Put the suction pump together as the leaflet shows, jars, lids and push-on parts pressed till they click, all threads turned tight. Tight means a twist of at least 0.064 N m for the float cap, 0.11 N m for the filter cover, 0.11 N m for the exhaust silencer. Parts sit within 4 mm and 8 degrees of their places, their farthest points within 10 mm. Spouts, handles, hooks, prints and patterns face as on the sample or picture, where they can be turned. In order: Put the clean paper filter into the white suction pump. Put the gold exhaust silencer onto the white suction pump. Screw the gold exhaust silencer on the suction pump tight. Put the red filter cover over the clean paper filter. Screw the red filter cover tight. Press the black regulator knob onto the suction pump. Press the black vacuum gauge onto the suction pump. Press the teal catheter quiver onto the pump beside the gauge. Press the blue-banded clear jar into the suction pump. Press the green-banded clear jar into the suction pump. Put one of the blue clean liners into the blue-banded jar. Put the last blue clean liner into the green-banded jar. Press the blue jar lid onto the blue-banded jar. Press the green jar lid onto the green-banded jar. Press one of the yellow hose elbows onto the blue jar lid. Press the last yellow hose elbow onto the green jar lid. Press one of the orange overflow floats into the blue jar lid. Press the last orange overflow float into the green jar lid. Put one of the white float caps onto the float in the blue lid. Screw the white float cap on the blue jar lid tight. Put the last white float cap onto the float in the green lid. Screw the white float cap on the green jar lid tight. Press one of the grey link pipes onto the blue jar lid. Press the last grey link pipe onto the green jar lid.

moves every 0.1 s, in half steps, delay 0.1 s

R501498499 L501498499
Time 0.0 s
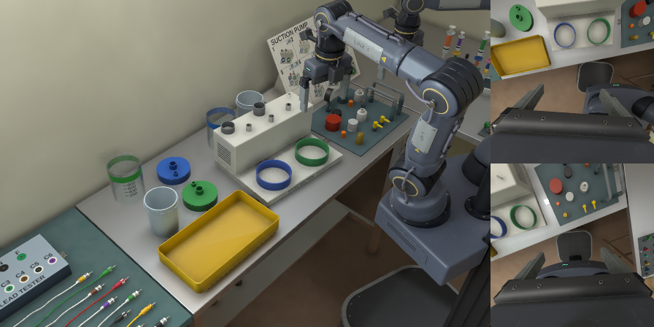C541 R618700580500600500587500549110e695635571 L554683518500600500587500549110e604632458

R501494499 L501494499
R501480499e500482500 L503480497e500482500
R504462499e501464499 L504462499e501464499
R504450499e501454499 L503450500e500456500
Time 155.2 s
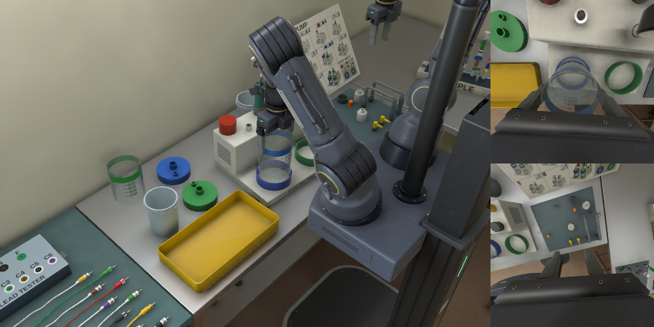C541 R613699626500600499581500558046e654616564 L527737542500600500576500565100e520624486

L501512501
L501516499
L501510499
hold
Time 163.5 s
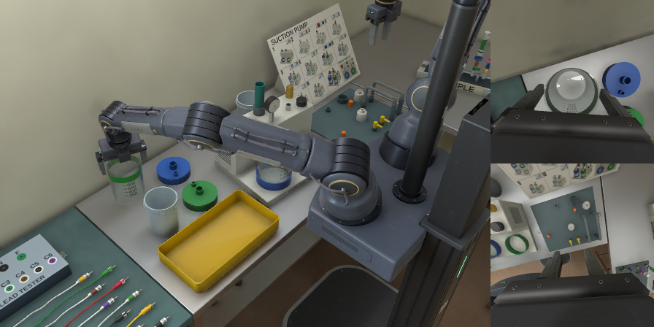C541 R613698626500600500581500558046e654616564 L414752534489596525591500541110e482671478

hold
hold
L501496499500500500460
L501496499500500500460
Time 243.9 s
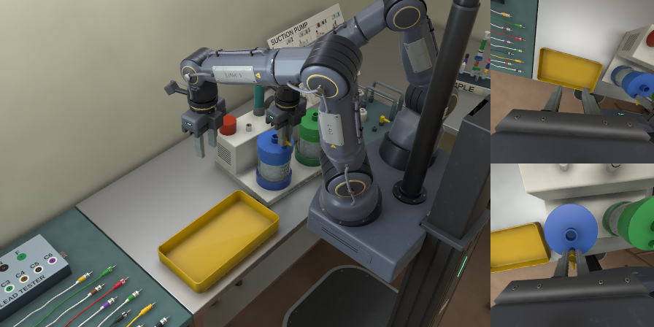C541 R533729534500600500577500564017e595622528 L481699491500600500557500582039e543616451

hold
hold
hold
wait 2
R492504515
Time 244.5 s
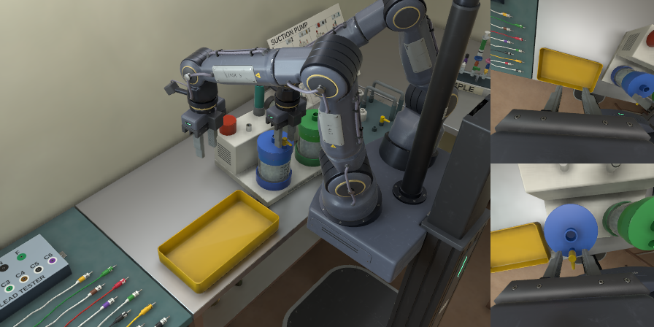C541 R533729534500600500577500563038e594622528 L480699491500600500557500582039e543616451

R480508528
R475514534
R478518531
R488522519
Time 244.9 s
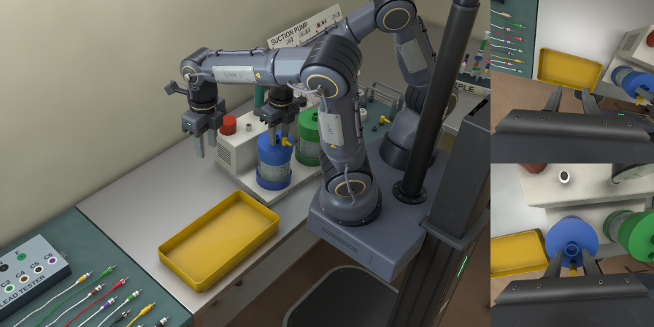C541 R527732541500600500577500563038e589625531 L480699491500600500557500582039e543616451

R498524506
R503524500
R503534500
R504534501
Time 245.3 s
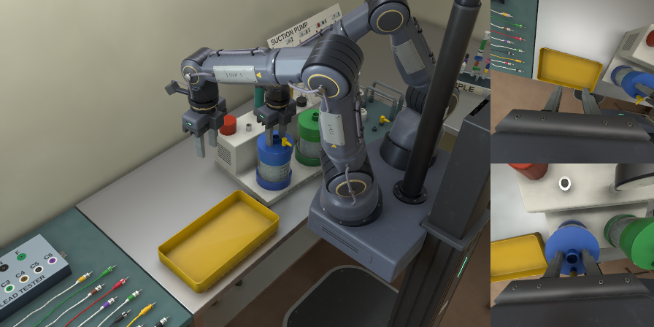C541 R527733542500600500577500564038e587626531 L481698490500600500557500582039e543616451

hold
hold
hold
R504518501e492506491
R506502500
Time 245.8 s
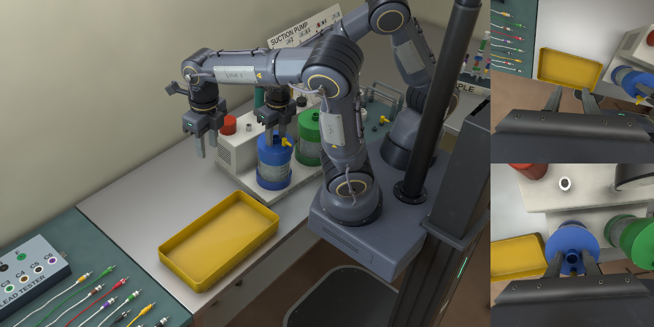C541 R527733542500600500577500564038e587626531 L481699490500600500557500582039e543616451

R514488491
R521476479
R531472468
R536478465
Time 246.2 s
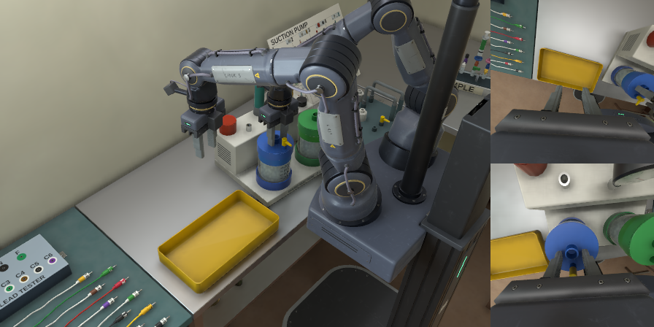C541 R529730539500600500577500563038e592623529 L480699491501600500557500582039e543616451

R524488476
hold
hold
R503500500500500500462
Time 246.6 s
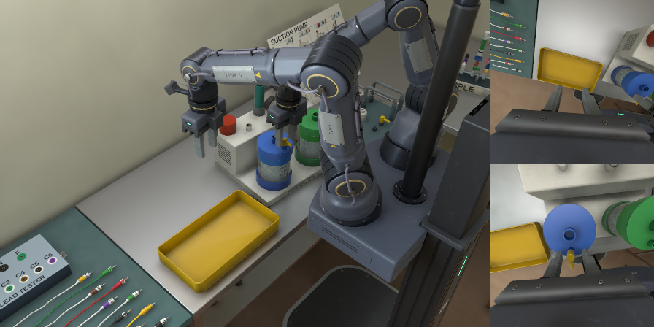C541 R533728535500600500577500563038e595622527 L480699491500600500557500582039e543616451

hold
hold
hold
hold
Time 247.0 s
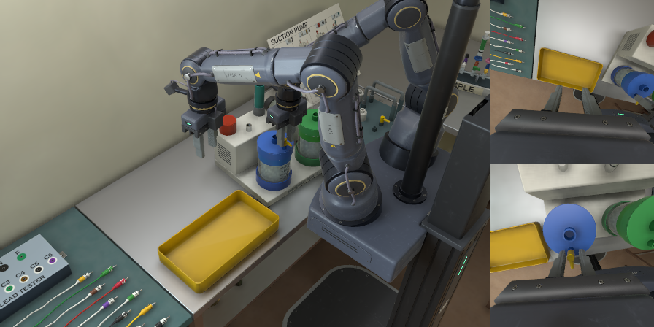C541 R533729534500600500577500564014e595622527 L480699491500600500557500582039e543616451

hold
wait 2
R503498500
R504496501
R503496503
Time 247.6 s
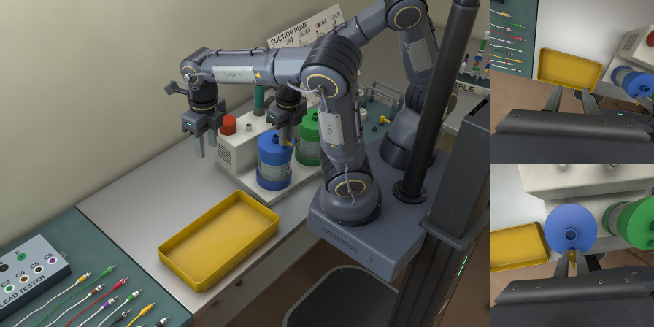C541 R533728535500600500577500564013e595622528 L480699491501600500557500582039e543616451

R501496501
hold
hold
hold
R504496501
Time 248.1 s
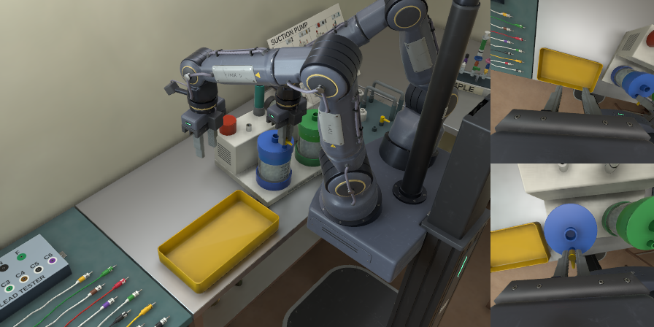C541 R533728535500600500577500564013e595622528 L480699491500600500557500582039e543616451

hold
R501508501
R500522503
R500530506
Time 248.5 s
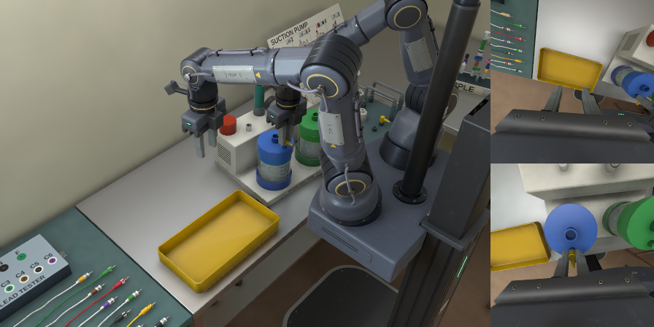C541 R533728534500600500577500564013e595622528 L481698490500600500557500582039e543616451

R500536508
R502534510
hold
hold
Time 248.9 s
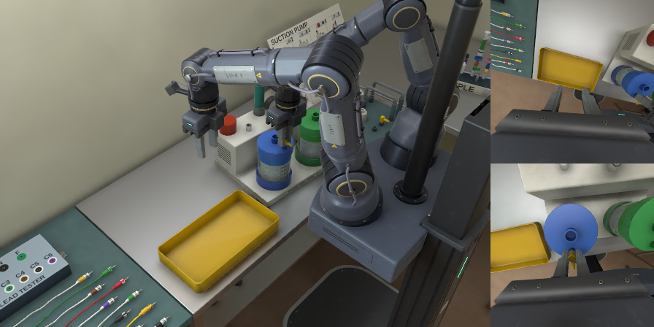C541 R533729534499600500577501564013e594622528 L481699490500600500557500582039e543616451

R502530507
hold
R503520505
R504512504
R503504503
R504496501
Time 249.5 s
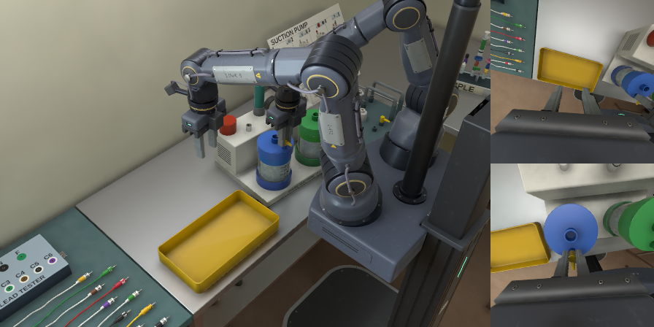C541 R533729534500600500577500564013e594622528 L480699491501600500557500582039e543616451

R503496503
hold
hold
hold
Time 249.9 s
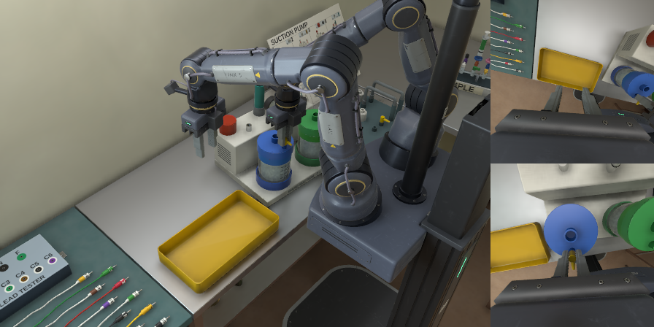C541 R533729535500600500577500564013e594622528 L480698491500600500557500582039e543616451

R503496500
R503494500
R503498503
R503502503
hold
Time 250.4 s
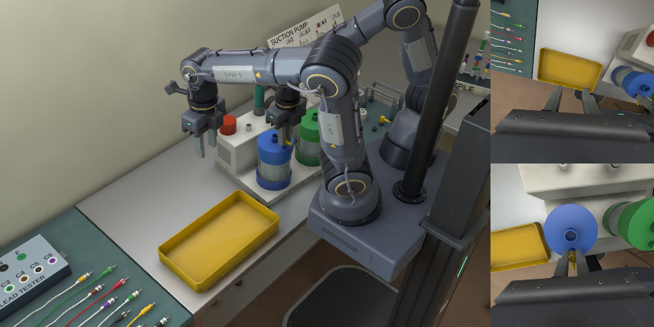C541 R533729535500600500577500564013e594622528 L480699491500600500557500582039e543616451

hold
R503500500500500500525
hold
hold
hold
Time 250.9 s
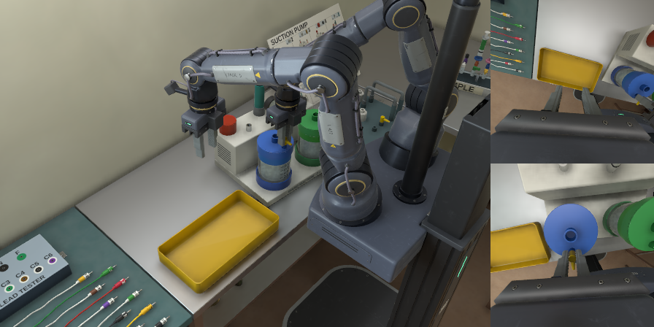C541 R533729535500600499577500564014e594622528 L480699491500600500557500582039e543616451

hold
hold
hold
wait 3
R492504515
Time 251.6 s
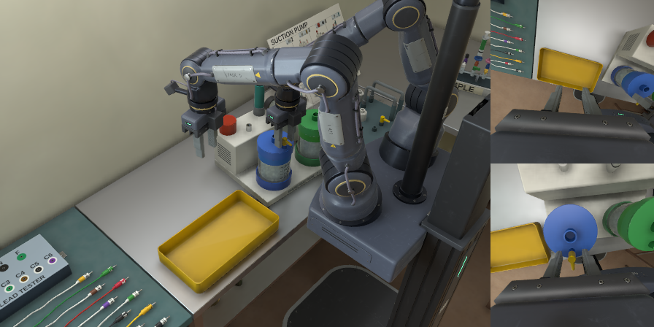C541 R533729535500600500577500564038e594622528 L480699491500600500557500582039e543616451

R480508528
R474512533
R478516528
R487522518
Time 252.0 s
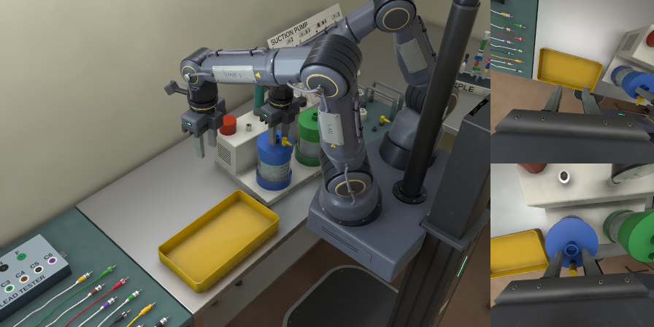C541 R527732541500600500577500564038e588625531 L480699491500600500557500582039e543616451

R498524506
R503524500
R503534500
R501534501
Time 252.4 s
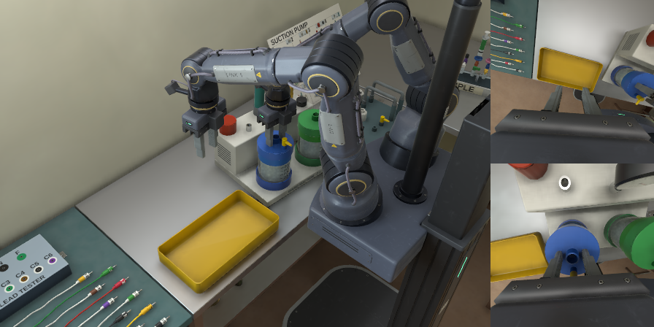C541 R527733542500600500577500563038e587626531 L481698490500600500557500582039e543616451

hold
hold
hold
R503518503
R506502500
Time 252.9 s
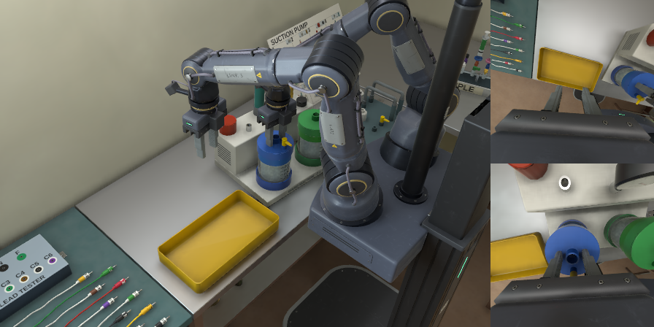C541 R527733542500600500577500563038e587626531 L481699490500600500557500582039e543616451

R511488491
R521476479
R532472470
R536480465e535484475
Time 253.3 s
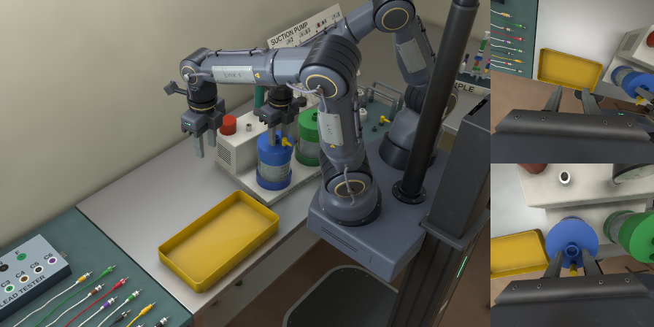C541 R530730538500600500577500564038e592623530 L480699491501600500557500582039e543616451

R524488476e523492480
Re507498493
hold
R503500500500500500462
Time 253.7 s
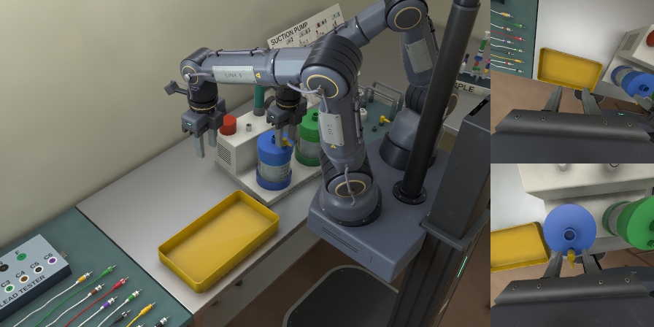C541 R533728535500600500577500564038e595622527 L480699491500600500557500582039e543616451

hold
hold
hold
hold
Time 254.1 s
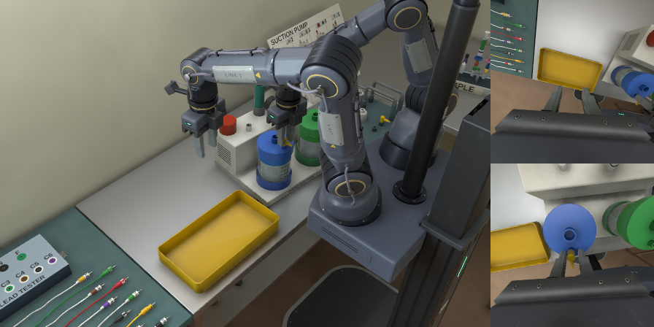C541 R533728534500600500577500564014e595622527 L480699491501600500557500582039e543616451

hold
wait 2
R503498500
R504496501
R503496503
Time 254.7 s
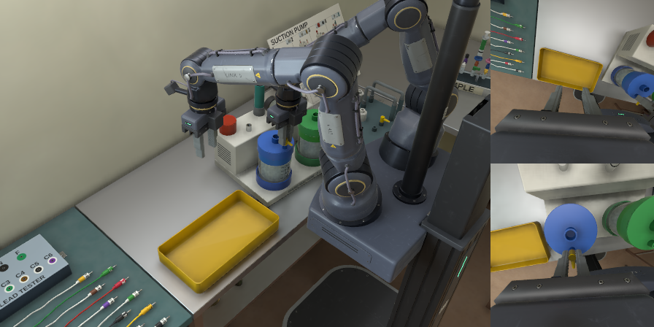C541 R533728535500600500577500564013e595622527 L480699491500600500557500582039e543616451

R501496501
hold
hold
hold
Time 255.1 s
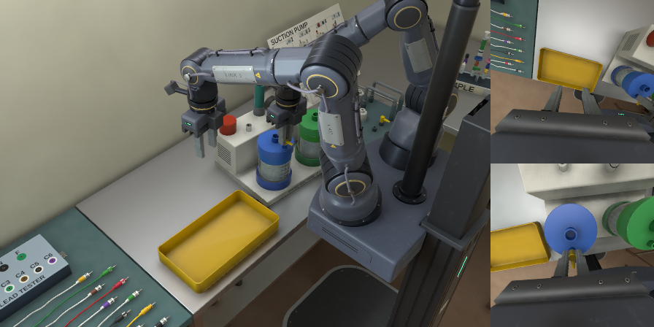C541 R533728535500600499577500564013e595622528 L480699491500600500557500582039e543616451

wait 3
R504500501503500500515
hold
R501500501500500500500
hold
hold
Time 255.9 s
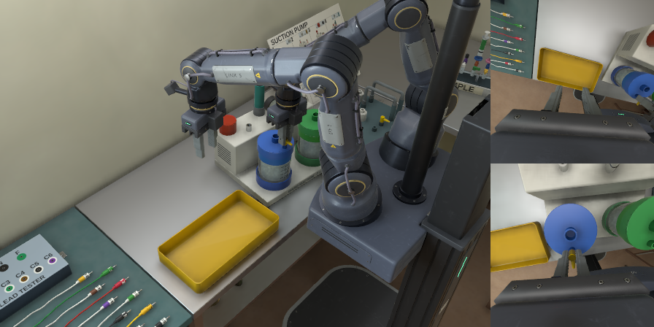C541 R533728535500600499577500564019e595622528 L481699491500600500557500582039e543616451

hold
R504498498
hold
hold
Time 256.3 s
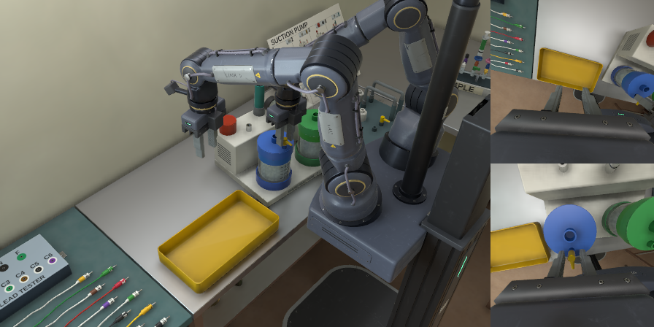C541 R533728535500600500577500564028e595622527 L480699491501600500557500582039e543616451

hold
R503490500
R503480500
R503478500
R503482500
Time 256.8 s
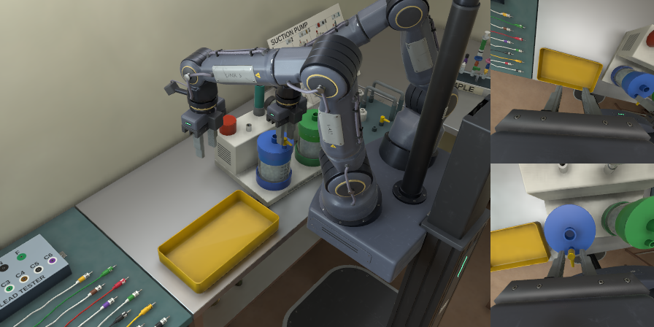C541 R533726535500600500577500564028e597621528 L480699491500600500557500582039e543616451

R503488500
hold
hold
R503500500500500500472
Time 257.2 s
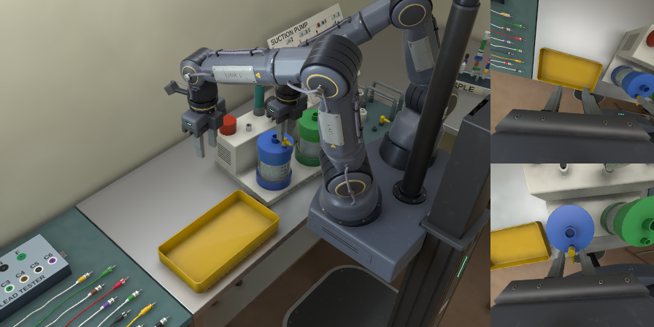C541 R533724535500600500577500564028e597621528 L480699491500600500557500582039e543616451

hold
hold
hold
hold
hold
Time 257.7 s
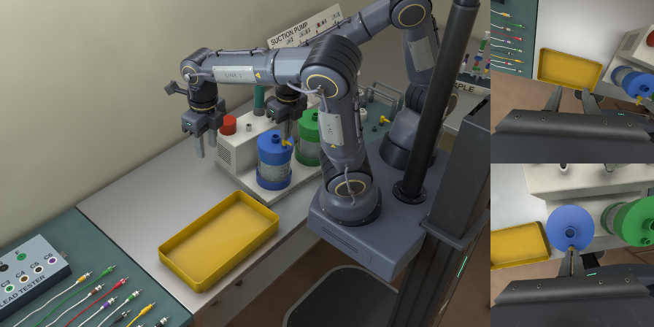C541 R533724535500600500577500564000e597621528 L480699491500600500557500582039e543616451

R503500500
R501510501
R501522501
R502528504
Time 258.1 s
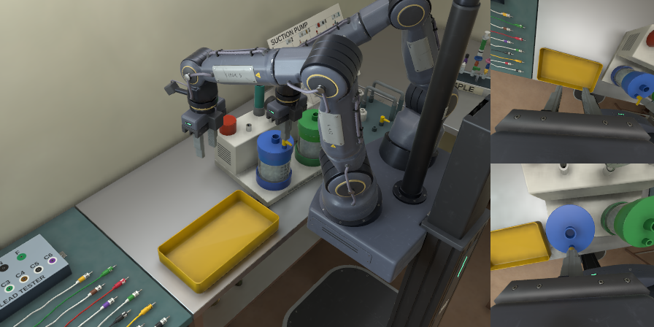C541 R533725534500600500577500564000e597621528 L481698491500600500557500582039e543616451

R500536506
R500536506
hold
hold
hold
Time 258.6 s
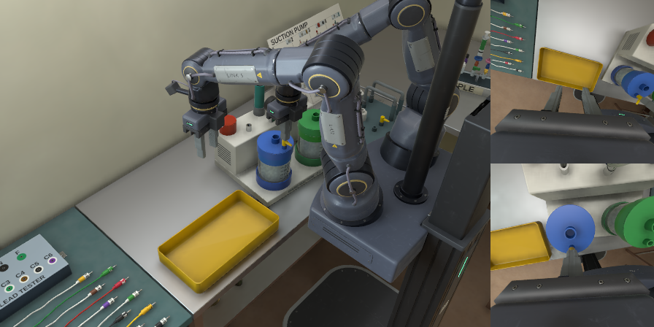C541 R533725535500600499577501564000e596621528 L481699490500600500557500582039e543616451

R502524504
R503512503
R504500501
R506492500501500501528
hold
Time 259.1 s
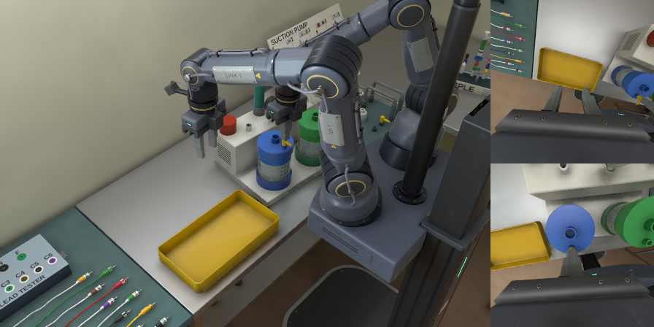C541 R533725535500600500577500564000e597621528 L480699491501600500557500582039e543616451

R503494500
R501496501500500500500
hold
hold
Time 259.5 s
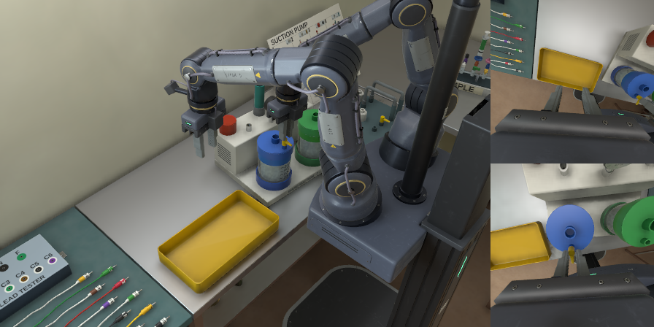C541 R533724535500600500577500564027e597621528 L480698491500600500557500582039e543616451

R504502498
R504510498
R503518500
R501520501
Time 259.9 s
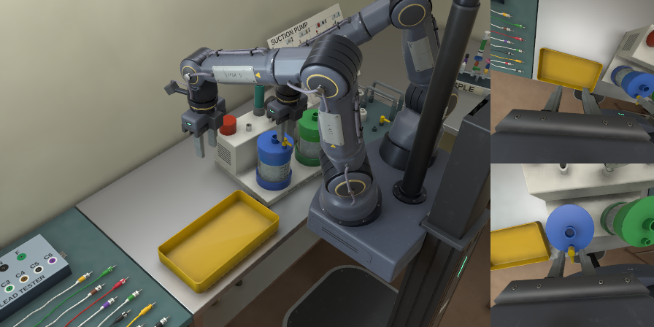C541 R533725535500600500577500564028e596621528 L481699491500600500557500582039e543616451

R503518500
hold
R503502500
R503500500
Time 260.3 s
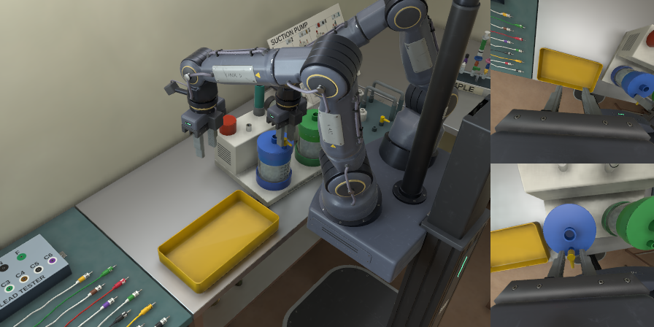C541 R533728535500600500577500564028e595622528 L481699491500600500557500582039e543616451

R503500500500500500472
hold
hold
hold
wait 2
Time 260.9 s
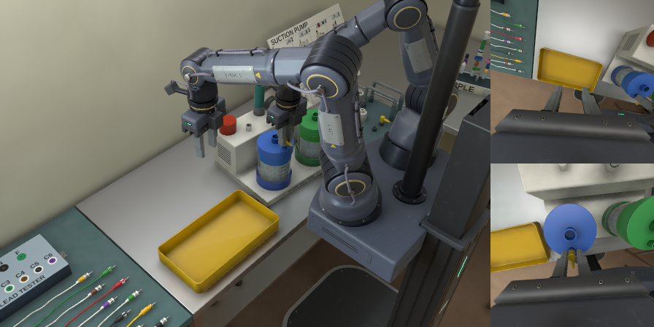C541 R533729535500600500577500564014e595622528 L480699491500600500557500582039e543616451

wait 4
R503498500
R503496500
R501496501
hold
hold
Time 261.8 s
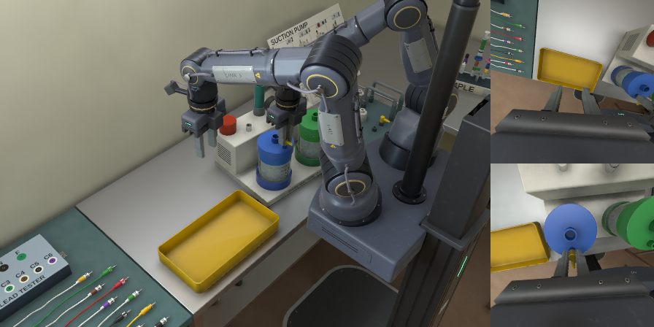C541 R533728535500600500577500564013e595622528 L480699491500600500557500582039e543616451

hold
R503496500
R503494500
R503498503
hold
R503500500
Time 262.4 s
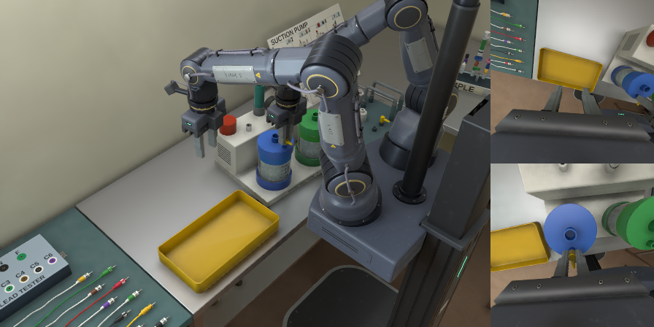C541 R533728535500600500577500564013e595622528 L480699491500600500557500582039e543616451

hold
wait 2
R504500501500500500525
hold
hold
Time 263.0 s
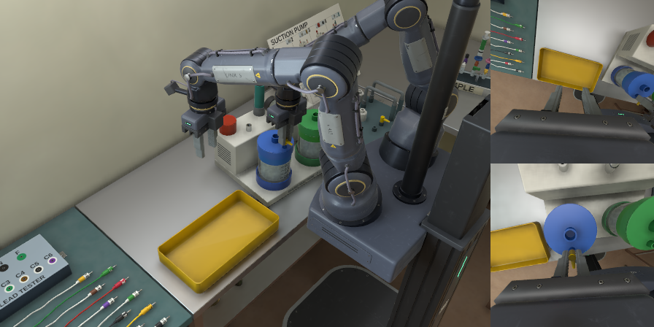C541 R533728535500600500577500564013e595622528 L480699491500600500557500582039e543616451

hold
hold
hold
hold
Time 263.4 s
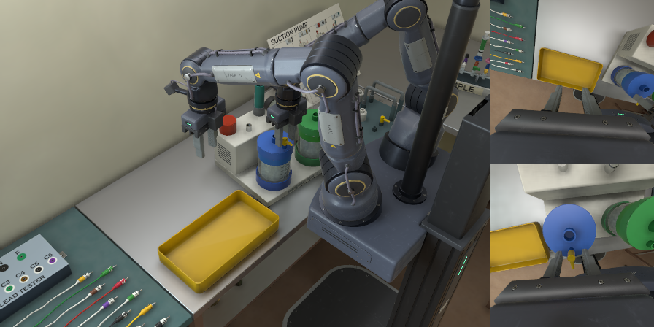C541 R533728535500600500577500564038e595622528 L480699491500600500557500582039e543616451

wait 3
R488504513
R476510527
R474516533
R478520528
